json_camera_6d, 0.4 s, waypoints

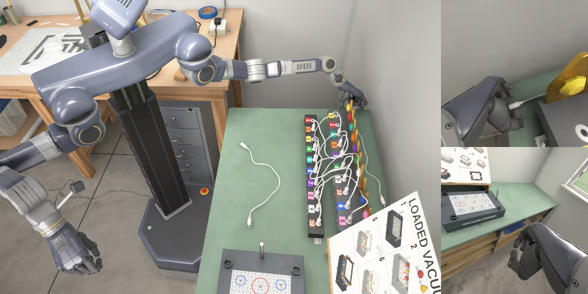R -305 283 832, 34 53 78, 44 64 -63, 0, tips 18 36 106, 18 57 108, 6 44 75, -10 40 66, -22 39 60. L 566 -152 1419, 8 91 41, -99 4 11, 16, tips 17 -25 106, 17 -69 108, 6 -43 74, -10 -40 67, -22 -39 60. Base. Camera 1032, -11 -66 -74
{"right": {"position": [-0.305, 0.283, 0.832], "rotation": [0.834, -0.552, 0.016, 0.437, 0.642, -0.631], "gripper": 0.000, "thumb": [0.018, 0.036, 0.106], "index": [0.018, 0.057, 0.108], "middle": [0.006, 0.044, 0.075], "ring": [-0.010, 0.040, 0.066], "little": [-0.022, 0.039, 0.060]}, "left": {"position": [0.566, -0.152, 1.419], "rotation": [-0.082, 0.418, -0.905, -0.993, 0.042, 0.109], "gripper": 0.016, "thumb": [0.017, -0.025, 0.106], "index": [0.017, -0.069, 0.108], "middle": [0.006, -0.043, 0.074], "ring": [-0.010, -0.040, 0.067], "little": [-0.022, -0.039, 0.060]}, "base": [0.000, 0.000, 0.000]}

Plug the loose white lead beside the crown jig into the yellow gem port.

{"right": {"position": [-0.306, 0.283, 0.832], "rotation": [0.834, -0.552, 0.016, 0.437, 0.641, -0.631], "gripper": 0.000, "thumb": [0.018, 0.036, 0.106], "index": [0.018, 0.057, 0.108], "middle": [0.007, 0.043, 0.074], "ring": [-0.010, 0.040, 0.065], "little": [-0.021, 0.039, 0.060]}, "left": {"position": [0.567, -0.148, 1.423], "rotation": [-0.083, 0.420, -0.904, -0.993, 0.042, 0.110], "gripper": 0.012, "thumb": [0.018, -0.029, 0.106], "index": [0.018, -0.064, 0.108], "middle": [0.006, -0.043, 0.074], "ring": [-0.010, -0.040, 0.067], "little": [-0.021, -0.039, 0.060]}, "base": [0.000, 0.000, 0.000]}
